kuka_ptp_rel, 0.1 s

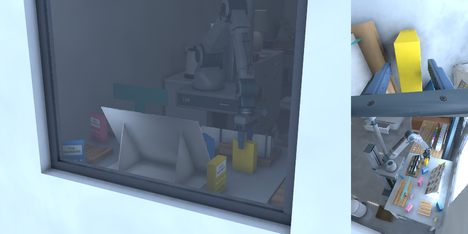R joints -44 47 -5 101 7 32 -47, 458 339 895, 0 0 -100, 99 -14 0, 60. Torso joints 613. Base. Camera 2051 885 1507, -84 -45 -29, -47 88 -1

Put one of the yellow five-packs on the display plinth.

PTP_REL {A1 0.00, A2 0.04, A3 -0.02, A4 -0.16, A5 -0.02, A6 0.17, A7 0.03}
GRIP(30.9)
